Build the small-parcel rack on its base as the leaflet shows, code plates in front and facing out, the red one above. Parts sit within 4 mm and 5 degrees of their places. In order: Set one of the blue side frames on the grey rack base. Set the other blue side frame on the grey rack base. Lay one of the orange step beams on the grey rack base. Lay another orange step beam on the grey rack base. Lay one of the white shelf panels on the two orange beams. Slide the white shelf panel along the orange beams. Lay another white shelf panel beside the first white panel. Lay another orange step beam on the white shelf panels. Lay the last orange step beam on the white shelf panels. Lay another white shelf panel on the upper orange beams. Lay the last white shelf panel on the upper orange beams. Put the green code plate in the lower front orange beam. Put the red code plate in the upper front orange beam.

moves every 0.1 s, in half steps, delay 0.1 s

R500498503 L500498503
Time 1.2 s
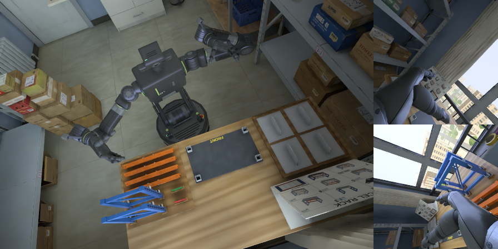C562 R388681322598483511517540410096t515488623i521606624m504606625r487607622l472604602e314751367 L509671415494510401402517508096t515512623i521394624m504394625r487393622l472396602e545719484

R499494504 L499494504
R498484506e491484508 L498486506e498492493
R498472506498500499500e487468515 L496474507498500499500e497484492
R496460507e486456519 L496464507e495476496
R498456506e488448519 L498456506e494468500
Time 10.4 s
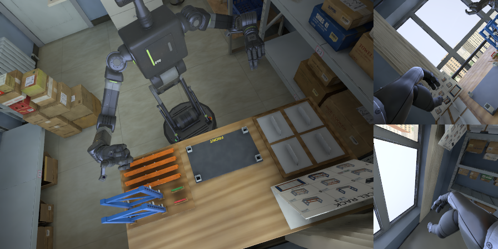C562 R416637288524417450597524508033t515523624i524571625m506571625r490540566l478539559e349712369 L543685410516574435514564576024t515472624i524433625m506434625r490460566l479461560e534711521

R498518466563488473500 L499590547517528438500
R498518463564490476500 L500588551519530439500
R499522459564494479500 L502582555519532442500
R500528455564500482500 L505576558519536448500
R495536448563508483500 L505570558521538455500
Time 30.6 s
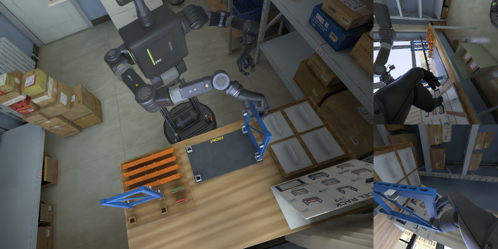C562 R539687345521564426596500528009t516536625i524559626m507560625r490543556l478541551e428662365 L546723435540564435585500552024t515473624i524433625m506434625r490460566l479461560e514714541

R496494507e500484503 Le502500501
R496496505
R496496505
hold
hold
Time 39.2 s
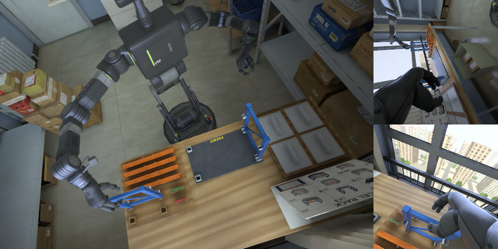C562 R395688272533594510529500404034t515522624i524571625m506571625r490540566l479539560e340667358 L545723435540564435585500552024t515473624i524433625m506434625r490460566l479461560e515714541

hold
hold
R502508504500502500500
R503518508
R502528510
R502532507500502500500
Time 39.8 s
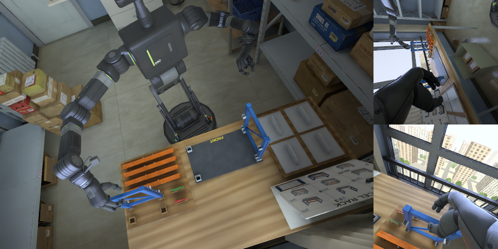C562 R396690273533594510528500404034t515522624i524571625m506571625r490540566l479539560e339668358 L545723435540564435585500552024t515473624i524433625m506434625r490460566l479461560e515714541

R502528504
R500520500
hold
hold
R502498501
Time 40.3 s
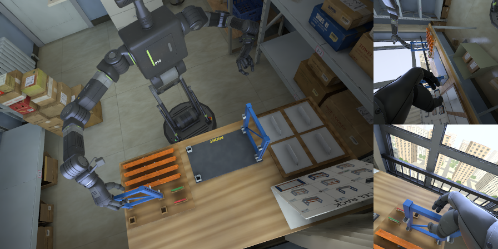C562 R396696273533594509527500404034t515522624i524571625m506571625r490540566l479539560e337670359 L545723435540564435585500552024t515473624i524433625m506434625r490460566l479461560e515714541

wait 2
Rt500505500i500495500m500495500
hold
Rt500504500i500495500m500495500
Rt500504500i500495500m500495500
Rt500504500i500495500m500495500
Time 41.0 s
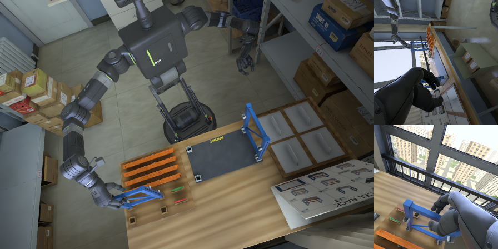C562 R396696274533594509527500404023t515527624i524566625m506566625r490540566l479539560e337670359 L545723435540564435585500552024t515473624i524433625m506434625r490460566l479461560e515714541

Rt500504500i500495500m500495500
Rt500504500i500495500m500495500
Rt500504500i500495500m500495500
Rt500504500i500495500m500495500
Rt500501499i500499499m500499499
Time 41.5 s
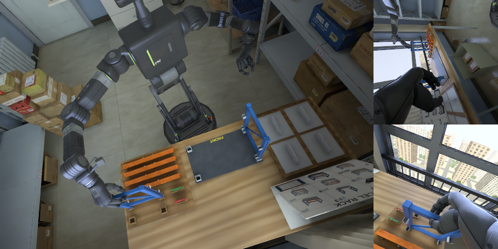C562 R396696274533594509527500404012t515532625i524558626m507559626r490540566l479539560e337670359 L545723435540564435585500552024t515473624i524433625m506434625r490460566l479461560e515714541

Rt500508498i499497499m500497498r500500499l500500499
Rt501515495i499495498m499494497r500500497l500500497
Rt502518494i498492497m499492496l501500497
Rr500500497
Ri499491497m500491496r500500497l501501497
Rr500500497
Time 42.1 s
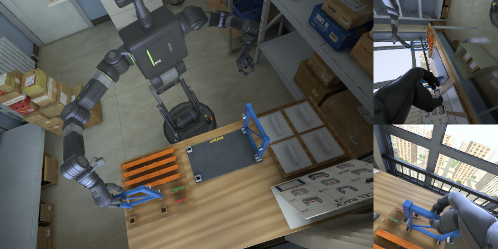C562 R396696274533594509527500404009t515534624i523558625m506558625r490540563l479539556e337670359 L545723435540564435585500552024t515473624i524433625m506434625r490460566l479461560e515714541

R500494500r500500497l500500498
R502490501r500500497l500500498
R503482500
R503472500
R502464501r500501498l500501499
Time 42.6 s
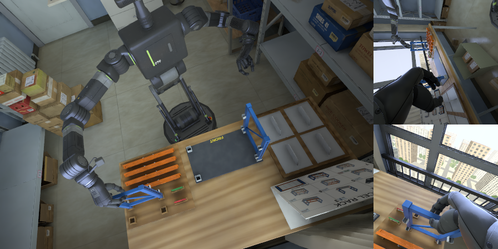C562 R396695273533594510527500404009t515533624i524557625m507558625r491540558l479540553e337670359 L545723435540564435585500552024t515473624i524433625m506434625r490460566l479461560e515714541

R500456503
R500456503
R502456501r499501499l500501499
R505464504500502500500
R509468508499504502500
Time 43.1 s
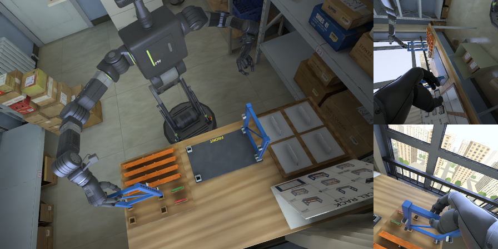C562 R396685274533594509527500404009t515533624i524557625m507558625r490541556l478541551e339667358 L545723435540564435585500552024t515473624i524433625m506434625r490460566l479461560e515714541

R515478513499510502500r500502499
R524482518500516500500
R533486526500522500500
R542490534500528500500
R549492541500534500500
